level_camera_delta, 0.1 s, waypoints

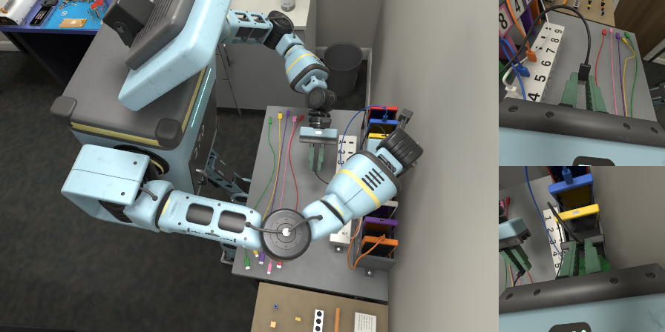R 241 831 469, 11 87 49, 98 -1 -20, 11. L 57 934 489, -17 50 -85, -98 0 20, 14. Base. Camera 1025, -14 87 48, 99 16 0

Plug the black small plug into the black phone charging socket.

R500510499499500501490 L500500500500500500486 B500500500
